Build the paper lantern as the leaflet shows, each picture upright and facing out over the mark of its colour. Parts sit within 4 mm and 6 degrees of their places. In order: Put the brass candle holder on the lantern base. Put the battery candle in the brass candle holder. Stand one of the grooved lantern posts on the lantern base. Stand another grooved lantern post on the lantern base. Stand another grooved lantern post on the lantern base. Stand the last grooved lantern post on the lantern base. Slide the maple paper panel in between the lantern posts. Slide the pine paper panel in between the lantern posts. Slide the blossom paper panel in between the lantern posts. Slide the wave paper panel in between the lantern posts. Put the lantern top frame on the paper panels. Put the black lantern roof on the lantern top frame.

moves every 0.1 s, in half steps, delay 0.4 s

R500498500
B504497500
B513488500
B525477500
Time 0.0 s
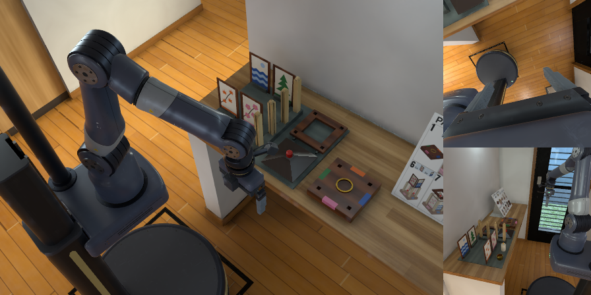C551 R491749405500600500568500426110e422650431

B534469501
R510502501 B537464500
B536465500
B530471501
B518482501
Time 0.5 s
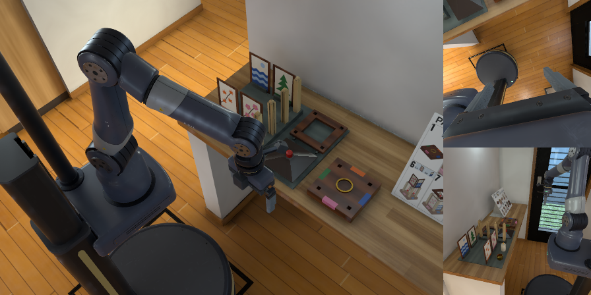C551 R502748405501600500568499426110e435650431

hold
hold
hold
hold
hold
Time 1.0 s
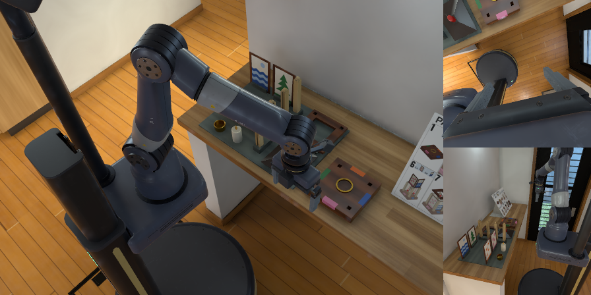C551 R523749404500600500568500427110e453650430

hold
R493506512500500500460
R484514531500500500460
R474524558500500500460
R465534580500498500467
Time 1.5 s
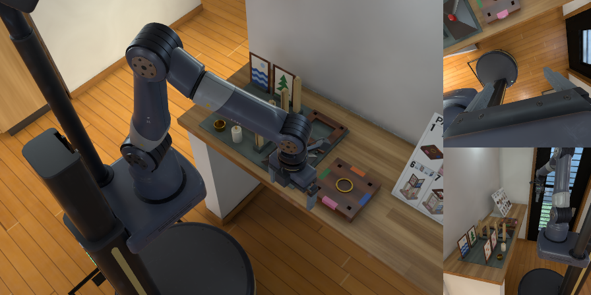C551 R521748405500600500568500427110e453650430

R458540599
R454542605
R453544607
R453544607502498500500
R451546609
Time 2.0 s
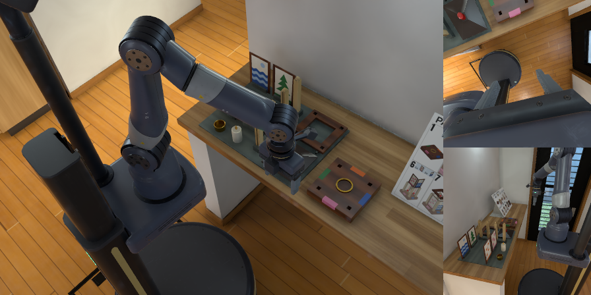C551 R513756424500600499568499427072e447648436

R453544607
R453544609
R453544607504498500500
R453544607
R453544609
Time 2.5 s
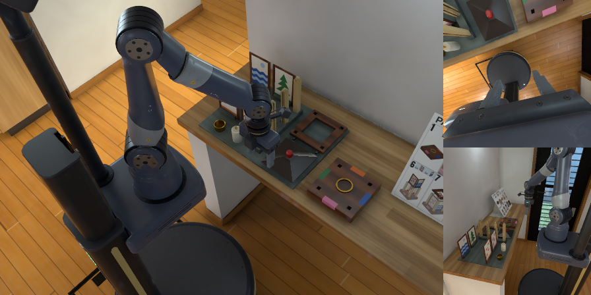C551 R500768454500600499569499428066e445647444

R453546611502498502500
R453546609
R453544609502498500500
R453544609
R455548611
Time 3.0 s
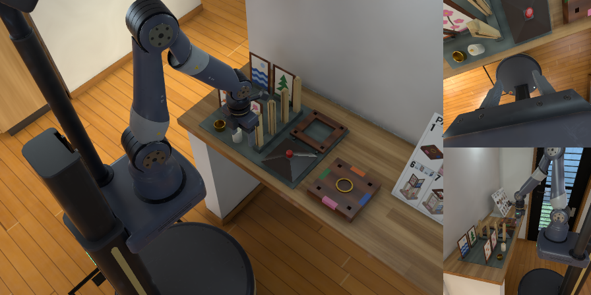C551 R487781484500600499570499429066e451650458

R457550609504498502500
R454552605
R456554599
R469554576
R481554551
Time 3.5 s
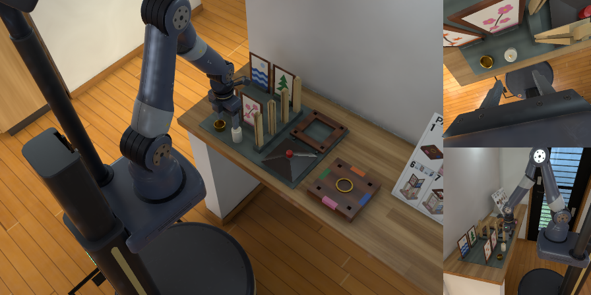C551 R475794514500600499571499430066e454659481

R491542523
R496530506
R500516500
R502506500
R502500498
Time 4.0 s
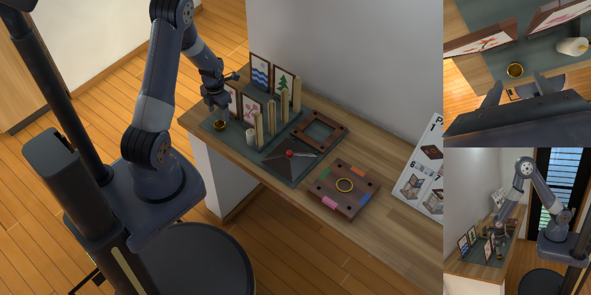C551 R467808532500600500571500430066e453672499

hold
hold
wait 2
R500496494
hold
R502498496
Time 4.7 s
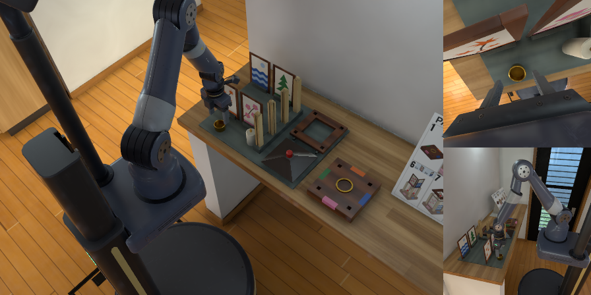C551 R467811532500600501571500430066e454673501

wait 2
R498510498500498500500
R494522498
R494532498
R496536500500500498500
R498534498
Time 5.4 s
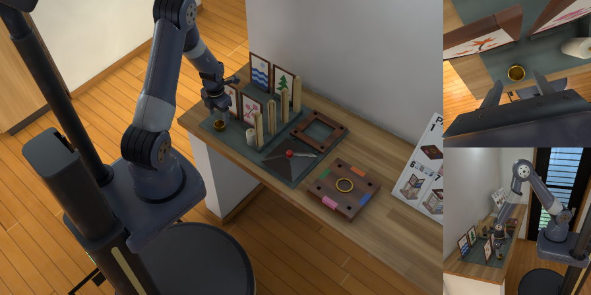C551 R467811532500600501571500430066e454674501

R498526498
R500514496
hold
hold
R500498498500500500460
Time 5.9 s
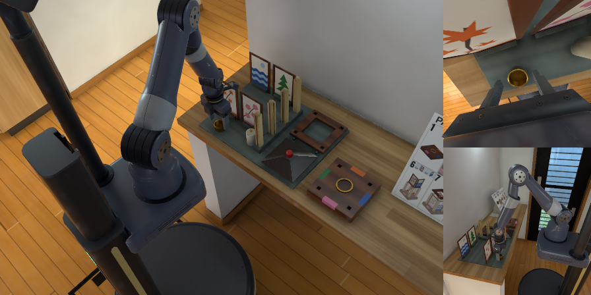C551 R466820532501600500572499431066e456681507

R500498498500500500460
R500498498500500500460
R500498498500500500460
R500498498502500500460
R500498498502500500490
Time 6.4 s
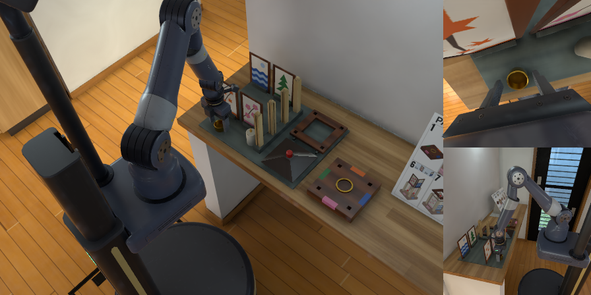C551 R466821532501600500572499431059e456681507

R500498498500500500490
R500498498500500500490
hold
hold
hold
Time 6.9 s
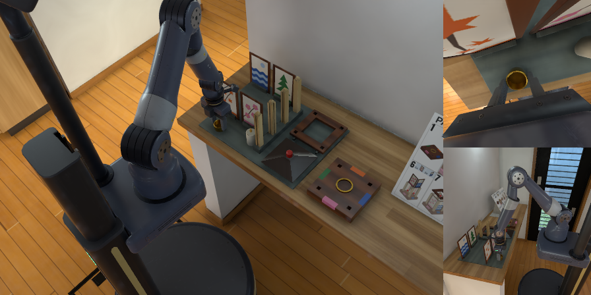C551 R466821532501600500572500430043e456681507

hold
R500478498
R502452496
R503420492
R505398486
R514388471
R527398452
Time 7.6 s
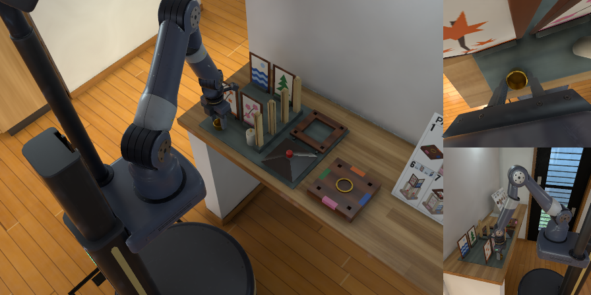C551 R466816532501600500572500431043e455677504

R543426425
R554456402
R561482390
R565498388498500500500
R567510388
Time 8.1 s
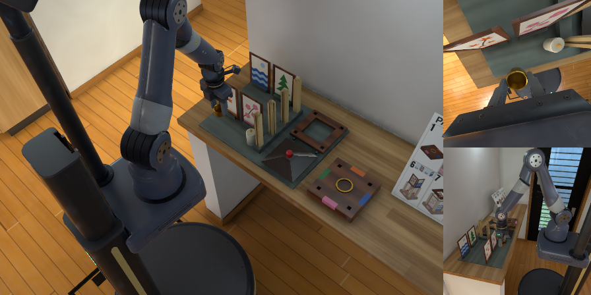C551 R472791522501600501572500431043e450659482

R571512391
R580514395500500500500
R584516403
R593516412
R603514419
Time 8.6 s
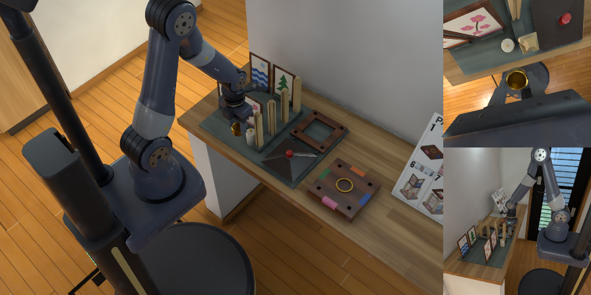C551 R490790492500600501572500430043e460656467

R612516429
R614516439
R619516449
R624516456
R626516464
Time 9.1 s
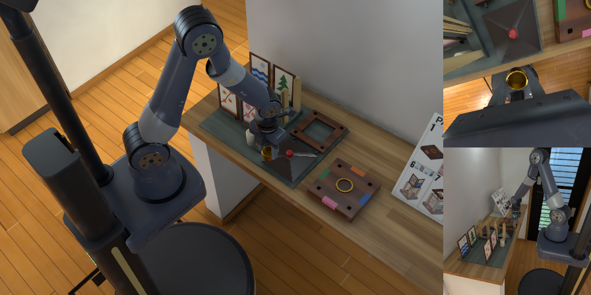C551 R515794470499600501572501430043e476662456

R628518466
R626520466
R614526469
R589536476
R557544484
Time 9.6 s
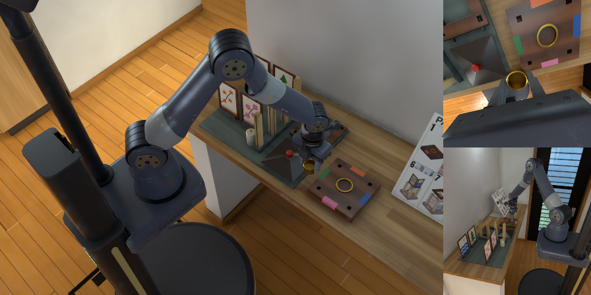C551 R548798459499600500572501430043e494676449

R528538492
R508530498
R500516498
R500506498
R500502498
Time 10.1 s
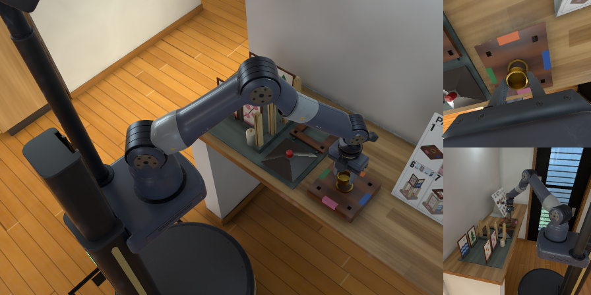C551 R569808454500600500572501431043e506693447

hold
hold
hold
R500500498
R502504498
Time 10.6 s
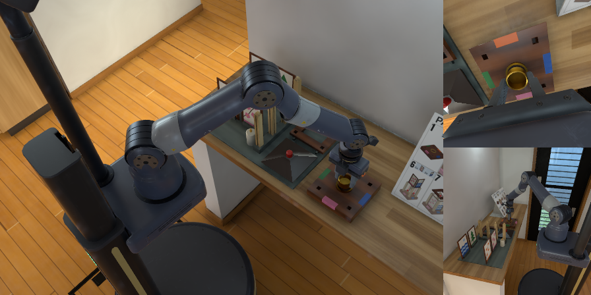C551 R569810454500600500572500430043e507694447

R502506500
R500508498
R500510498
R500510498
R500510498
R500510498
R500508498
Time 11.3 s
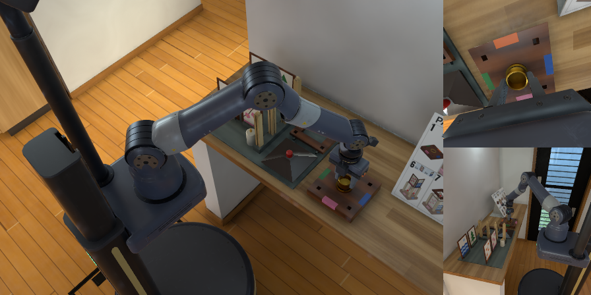C551 R569812454500600500572500430043e508696447

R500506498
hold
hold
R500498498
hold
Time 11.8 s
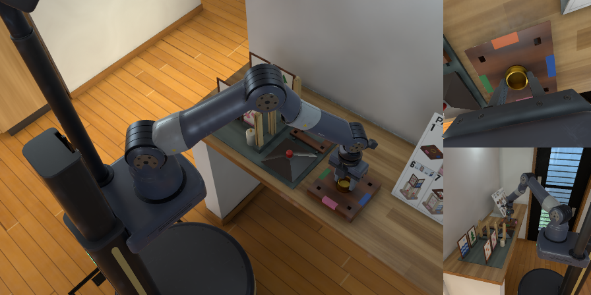C551 R569815454500600500572500430043e508697447

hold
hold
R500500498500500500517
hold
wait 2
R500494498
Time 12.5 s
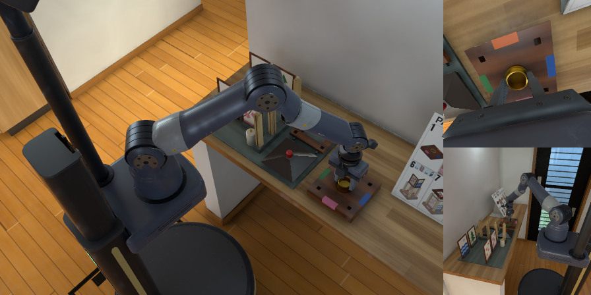C551 R569815454500600500572500430043e508697447

R500478496
R496456500
R483428509
R463410524500498500497
R438414542500496502500
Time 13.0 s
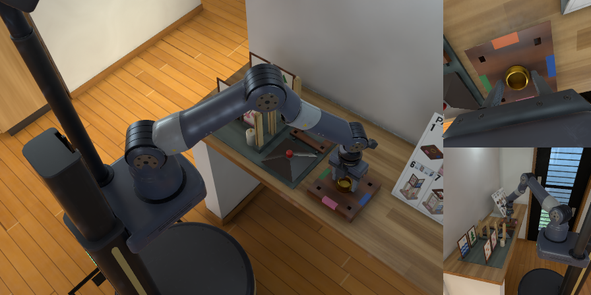C551 R569814454500600500572500430060e508696447

R419426555500496502500
R410440562500496502500
R404444566502496502500
R402450568502496502500
R404454568500494502500
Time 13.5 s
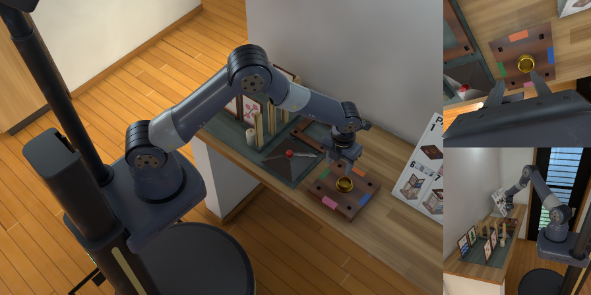C551 R559794461500600500573500432057e495677451

R402454568500494500500
R400456568502494500500
R402458568502496502500
R402460568500496502500
R398464570500494502500
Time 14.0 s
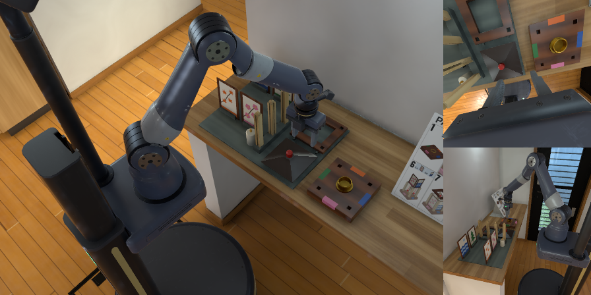C551 R533780480500600500576500435057e474661459

R398474572502494502500
R398492572502496502500
R404518568500496502500
R421554555500496502500
R440586540502496502500
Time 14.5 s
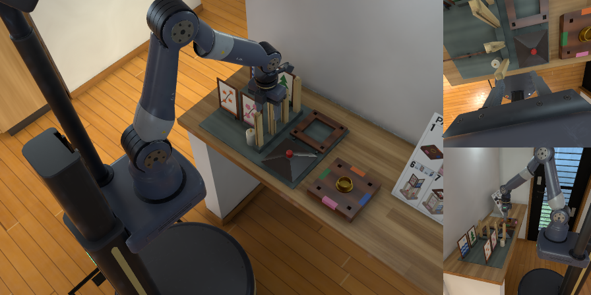C551 R505769500500600500579500439057e454652462

R464610526502496502500
R479614513502496502500
R490598505
R496574500502498500500
R500548498
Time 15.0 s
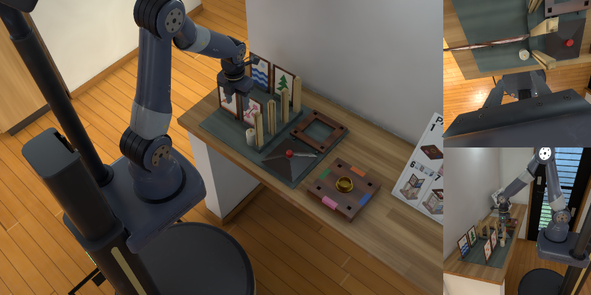C551 R484782515500600500581500442057e454657476

R500530496
R500516496
R500506498
hold
hold
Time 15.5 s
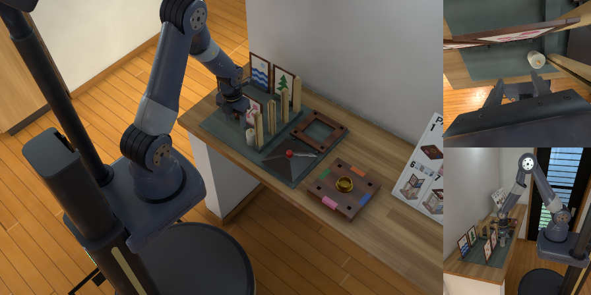C551 R482804516499600501583501444057e463667488

R504490494492470493489
R505482492481440485500
R508482494477428483500
R510484493475428484500
R511484491473430482500
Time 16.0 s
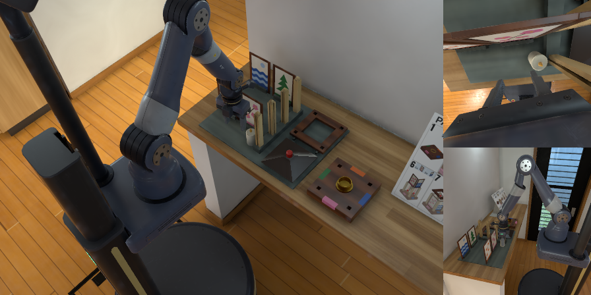C551 R482805516500600500584500446056e462668489

R513484491471432482500
R515486491469432482500
R518488493469432482500
R518490493467432482500
R519490491463434482500
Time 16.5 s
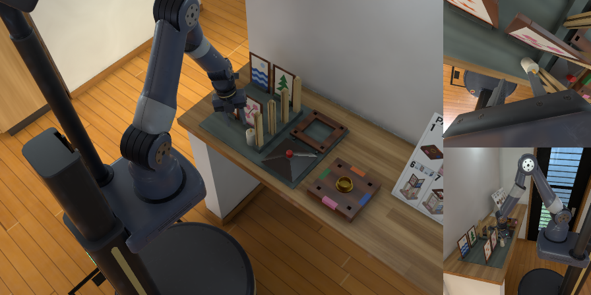C551 R485801515522596483597480512046e455667493

R521492491463436482500
R522492493465438484500
R522494495463436484500
R524496495463440484500
R522506493477464489500
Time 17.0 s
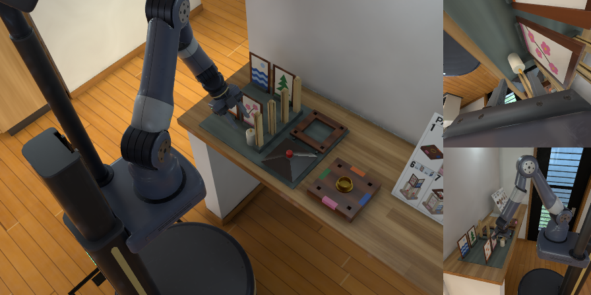C551 R490798513550583477566481573046e450670498

R519518491492488497500
R514524493
R504524496
R500516496
R500506496
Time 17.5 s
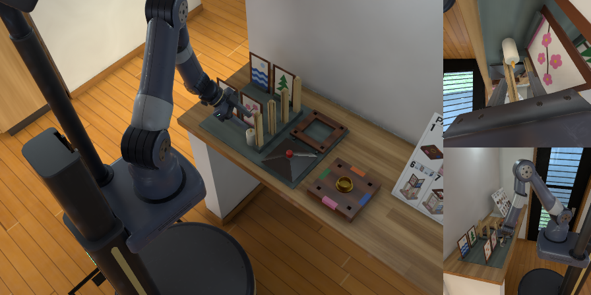C551 R495799512569571483525500597046e450675503

hold
R500500496
hold
hold
R500510496
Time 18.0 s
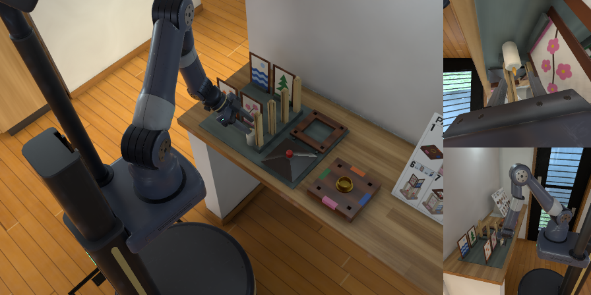C551 R497803512568571483525500597046e452678506

R500524496502500498500
R500538498
R500542498
R500538498
R500530496
R500516496
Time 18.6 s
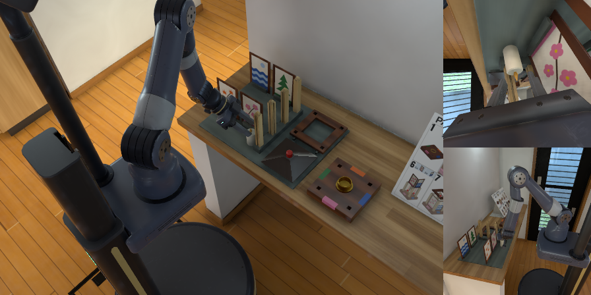C551 R496808512569570483525499597046e453683510

hold
hold
R500498498500498500460
R500498498500498500460
R500498498500500500460
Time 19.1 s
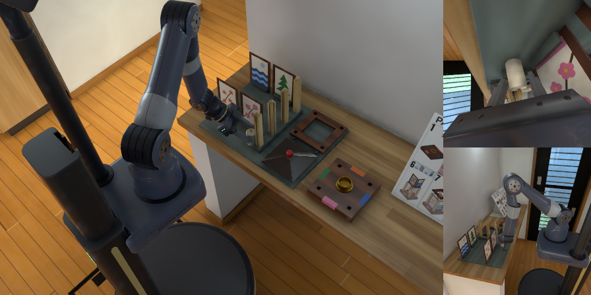C551 R496815512569570483525499597046e454689514

R500498496500500500463
hold
hold
hold
hold
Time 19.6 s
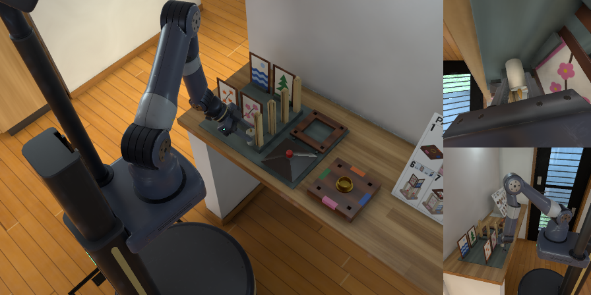C551 R496815512569570484524499597034e454689514

R500478498
R502454498
R500426496
R502404494502502500500
R502386494508502496500
R504376494511504489500
R505374492515506485500
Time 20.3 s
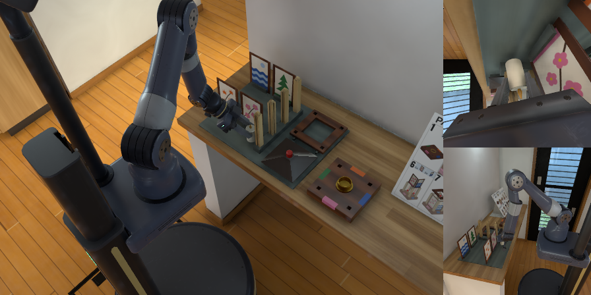C551 R496806512569570484524499597034e452680508

R509374489517510483500
R513372485521514483500
R519376479521518483500
R528396464517522485500
R539418449511530487500
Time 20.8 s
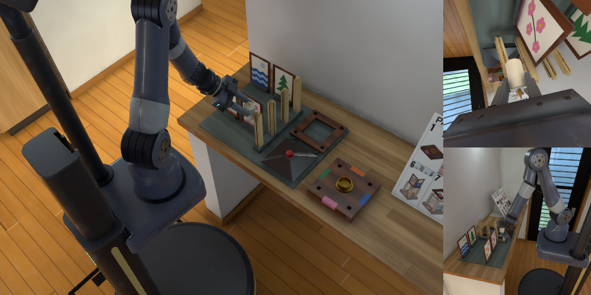C551 R498773510575565488528486595034e442657483

R550462429500538496500
R561502412490544503500
R566534404483550509500
R566552406481552515500
R569560412483552519500
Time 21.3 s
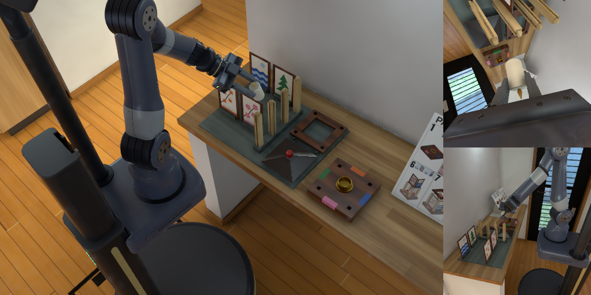C551 R506749499577559477547471583034e437649463

R571562415487554519500
R576562425493552516500
R580564433499548516500
R584564441505542514500
R589562448509538509500
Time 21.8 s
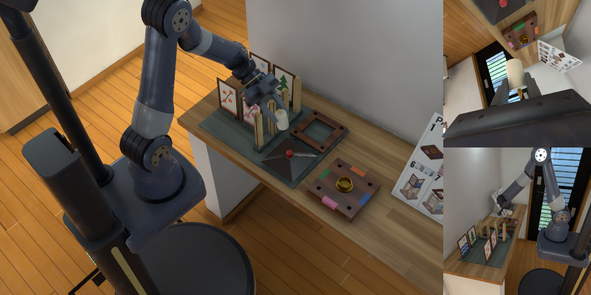C551 R525762475547561437584491554034e461659474

R593562456510534505500
R596562460512528503500
R594564462510518499500
R590566466506510498500
R567564476
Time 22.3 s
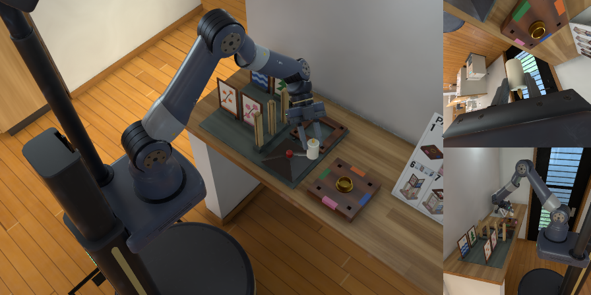C551 R548779460511568427599501516034e489679473

R539558484
R518544493
R506530498
R500516500
R500508498
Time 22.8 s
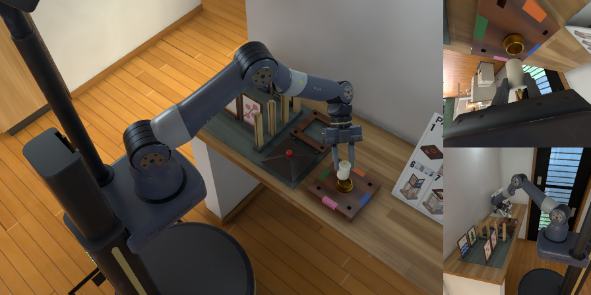C551 R568797453504571430600501506034e505701469

R500502498
hold
hold
hold
hold
